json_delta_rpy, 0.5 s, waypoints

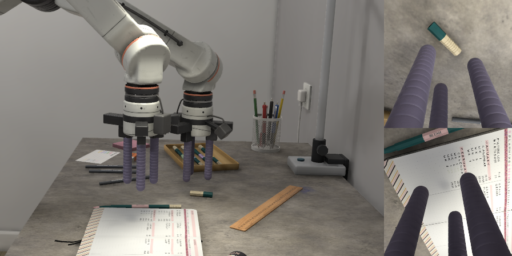R 648 -71 83, 0 0 -100, 88 48 0, 42. L 773 81 48, 0 0 -100, -70 -71 0, 42. Camera 622 -1077 409, 12 97 -21, 99 -11 3

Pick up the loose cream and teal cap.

{"right": {"position": {"x": 0.0, "y": 0.0, "z": -0.1}}, "left": {"position": {"x": -5.6, "y": -10.9, "z": -37.8}, "rotation": {"roll": 0.0, "pitch": -0.4, "yaw": 0.0}, "grip": 0.25}}
